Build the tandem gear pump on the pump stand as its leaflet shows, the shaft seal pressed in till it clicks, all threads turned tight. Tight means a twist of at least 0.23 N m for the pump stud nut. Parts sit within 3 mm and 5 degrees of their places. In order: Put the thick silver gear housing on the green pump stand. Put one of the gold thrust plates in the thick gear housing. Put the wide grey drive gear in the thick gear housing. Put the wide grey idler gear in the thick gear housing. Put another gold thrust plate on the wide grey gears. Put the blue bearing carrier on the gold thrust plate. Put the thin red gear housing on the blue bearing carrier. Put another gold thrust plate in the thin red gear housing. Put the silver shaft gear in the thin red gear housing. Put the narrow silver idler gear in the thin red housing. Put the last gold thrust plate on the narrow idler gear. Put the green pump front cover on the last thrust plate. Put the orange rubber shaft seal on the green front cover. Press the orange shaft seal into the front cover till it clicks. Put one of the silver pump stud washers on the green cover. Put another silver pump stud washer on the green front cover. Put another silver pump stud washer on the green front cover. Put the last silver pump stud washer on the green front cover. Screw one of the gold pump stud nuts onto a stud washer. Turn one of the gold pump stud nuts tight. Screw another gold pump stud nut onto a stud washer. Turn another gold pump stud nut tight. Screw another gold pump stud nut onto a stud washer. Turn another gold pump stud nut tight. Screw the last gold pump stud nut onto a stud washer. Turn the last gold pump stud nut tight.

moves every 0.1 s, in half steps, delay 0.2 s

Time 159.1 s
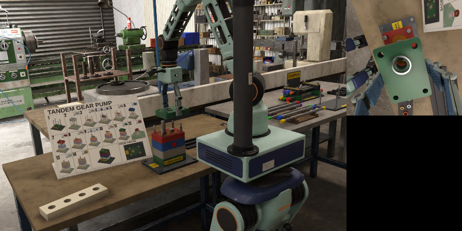C516 R493592598500600500444500583085e527472534

R475516481
R484524489
R495528495
R500526500
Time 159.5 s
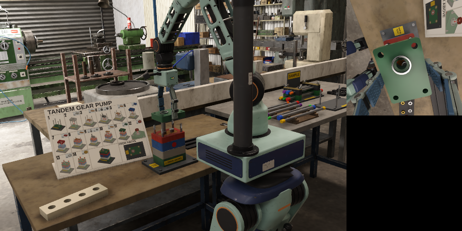C516 R488595595500600500444500583085e524473534

R502520500
R500516500502500500500
R500510500
R500504498
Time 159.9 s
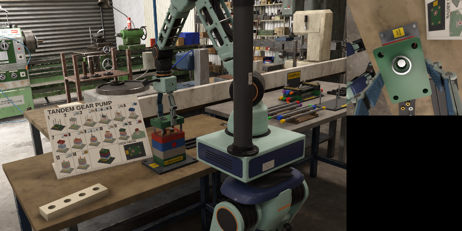C516 R487601594500600500444500583085e520475536

hold
hold
hold
R500506500
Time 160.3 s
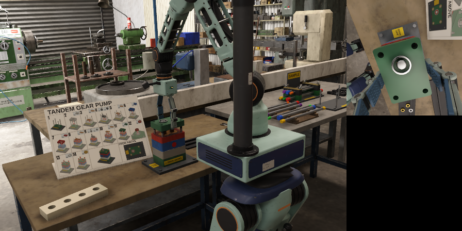C516 R487603594500600501444499583085e519475536

R500516500
R500518500
R500514500
R500512500
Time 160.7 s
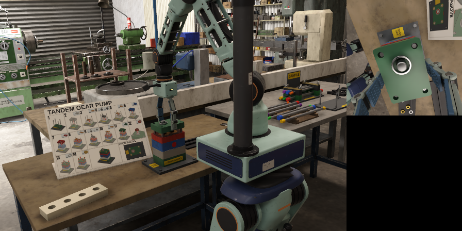C516 R487606594500600501444499583085e518476537

R500512500
R500510500
R500508500
hold
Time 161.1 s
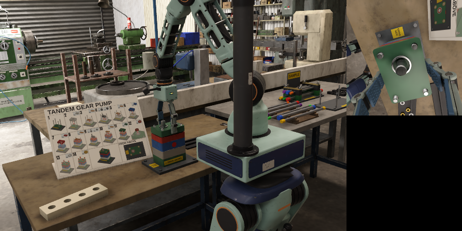C516 R487609594500600501444499583085e516477538

hold
R500504498500500500512
hold
hold
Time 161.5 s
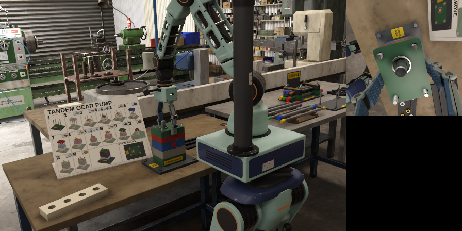C516 R487610594500600501444499583085e515478539

R502500500
R502498500
R500486502
R500470500
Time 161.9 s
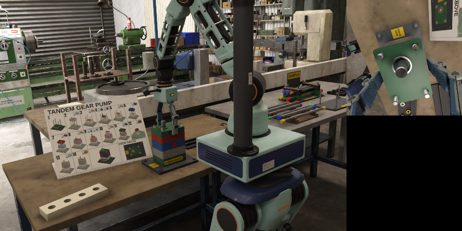C516 R487611594500600501444499583097e515478539

R500442500
R502422500
R510414504
R521424508
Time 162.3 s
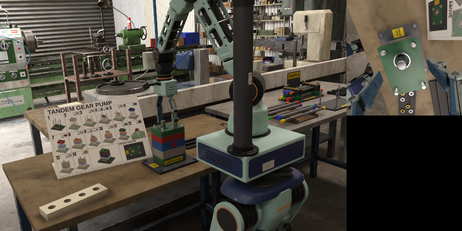C516 R487601594500600501444499583097e519475537

R532448514
R538474517
R532492514
R527500511
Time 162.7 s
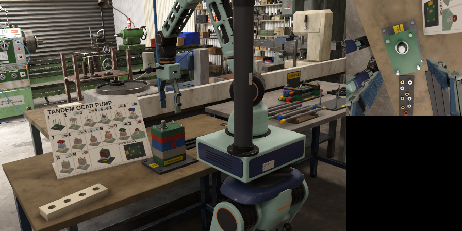C516 R492588596499600501444499583097e530470532

R540504515
R563506525
R585514535
R601524540
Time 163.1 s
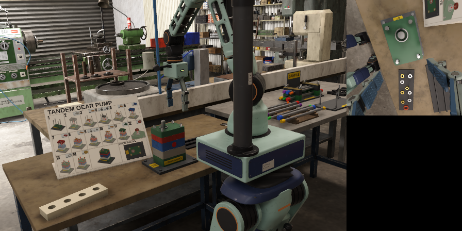C516 R500588600500600501444499583097e533470533

R605536541
R605546541
R600556542
R597560539
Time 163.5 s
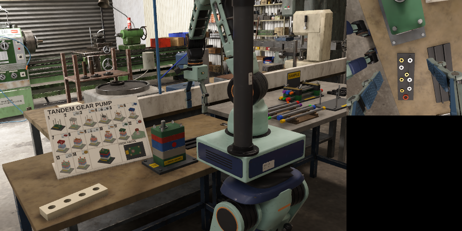C516 R522594608499600500444499583097e535470538

R597562539
R595562539
R599564540e504540584
R599564540e516542584
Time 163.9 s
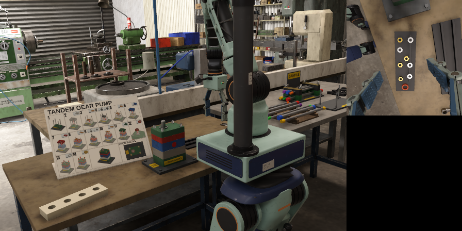C516 R544607617500600500444500583097e533475552

R595562539
R593566537
R572574529500500500500
R547576520
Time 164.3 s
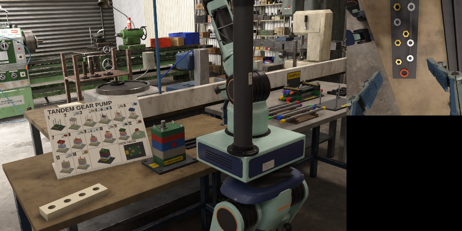C516 R565621625500600500444500583097e537484571

R521558510
R508538503
R500516500
hold
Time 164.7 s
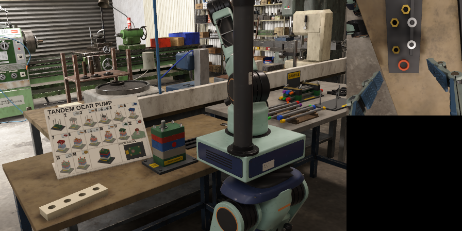C516 R574635629500600499444501583097e544495585

hold
hold
hold
R502508500500500500460
R502514498500500500460
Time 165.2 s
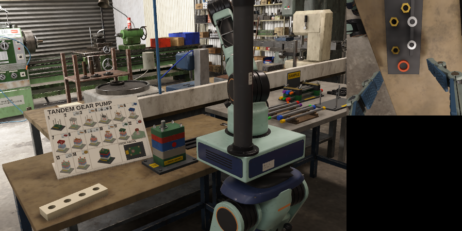C516 R574636629500600500444500583097e545496586

R502522498500500500460
R502524498500500500460
R502524500500500500460
R500520500
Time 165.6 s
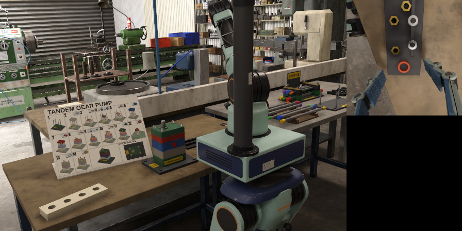C516 R574639628500600500444500583079e545497587

R500512500
hold
hold
R500500500502500500486
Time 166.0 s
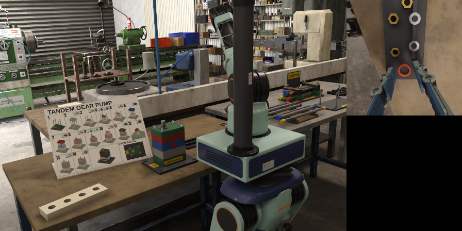C516 R574643628500600500444500583039e546500589

hold
R500500500500500500500
R500500500
R500492500
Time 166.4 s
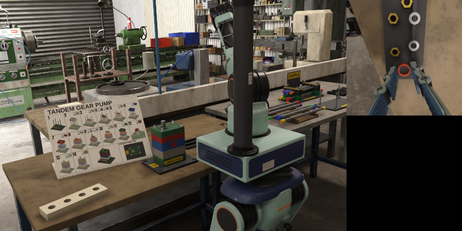C516 R574643628500600501444499583027e547500589

R500480500500500500497
R496456497
R492430497
R477410490498500500500
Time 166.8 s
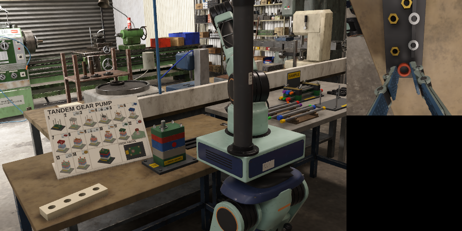C516 R574641629500600501444500583027e546498588

R454404482
R430410471
R413424464
R401432460
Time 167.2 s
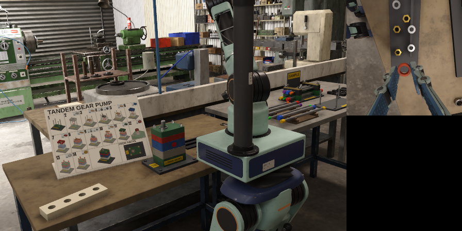C516 R569623626500600500443500583027e541487576

R399436460498502500500
R401436460
R401434460
R401436460
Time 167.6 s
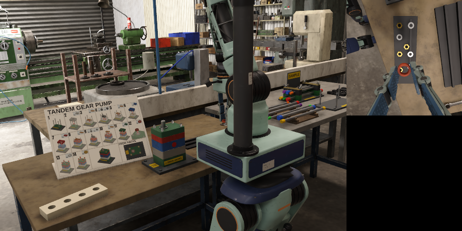C516 R549608618500600501444500583027e534477557

R401440462500502500500
R397444462
R396454457
R394464457
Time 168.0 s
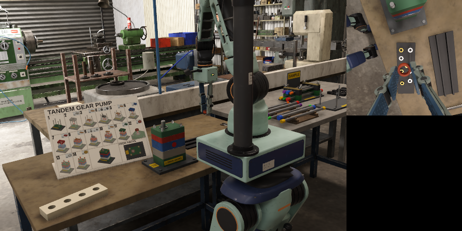C516 R527594610500600501445499583027e535470540

R397476460
R416486467
R441494477
R462498485
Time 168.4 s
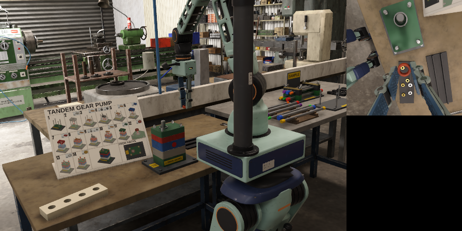C516 R505586601501600501445499583027e536469533

R471502489
R470514489500502502500
R462532485
R464540488e459514503
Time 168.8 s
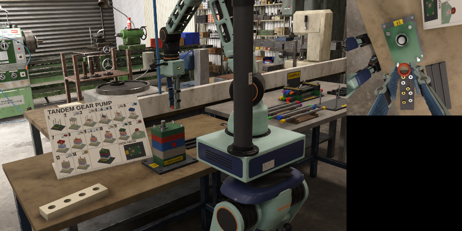C516 R495585597500600501445500584027e533470532

R483536493
R496526499
hold
R500502500
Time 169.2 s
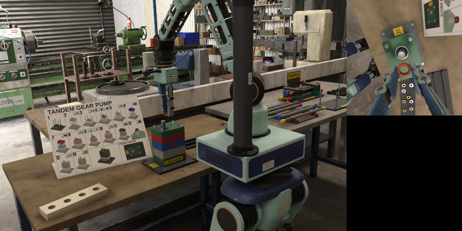C516 R488592595500600501446500584027e526472533

hold
hold
R487502492
R475504483
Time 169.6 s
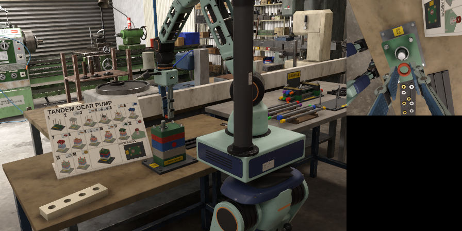C516 R488594595500600501446499584027e525472533

R473506483
R478508488
R489506494
hold
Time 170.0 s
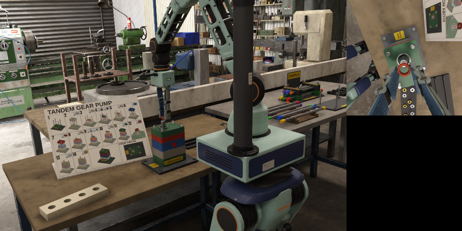C516 R484594592500600501446499584027e524473532

hold
R500500500
hold
R500502500
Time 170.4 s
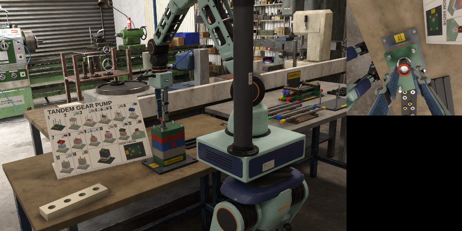C516 R483595591500600501446499584027e523473532

R500506500
R500508500
R500510500
R500510500
R500512500
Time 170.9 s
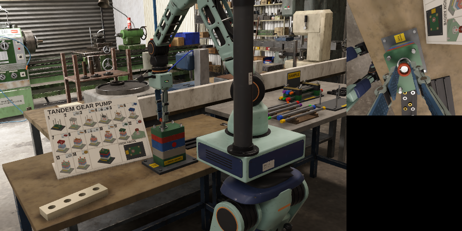C516 R483596591500600501446499584027e522473533

R500510500
R500510500
R500510500
R500510500
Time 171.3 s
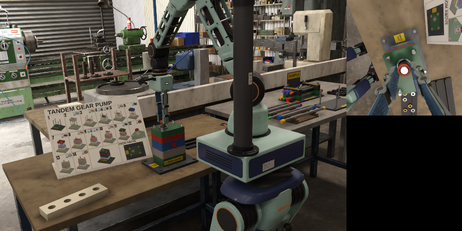C516 R483599591500600501446499584027e521474533

R500510500
R500510500
R500510500
R500510500
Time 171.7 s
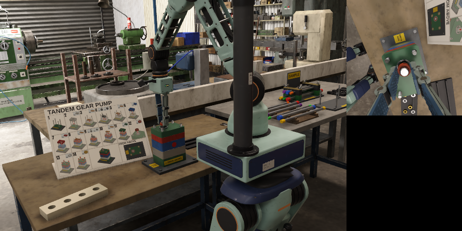C516 R483601591500600501446499584027e519475534

R500510500
hold
R500504500
hold
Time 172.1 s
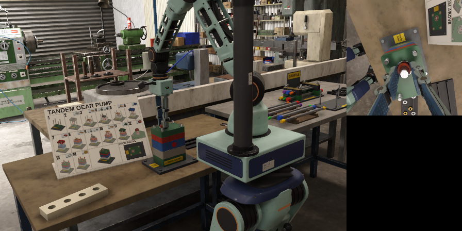C516 R483603591500600501446499584027e518475535

hold
R500500500
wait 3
R500500500500500500506
hold
hold
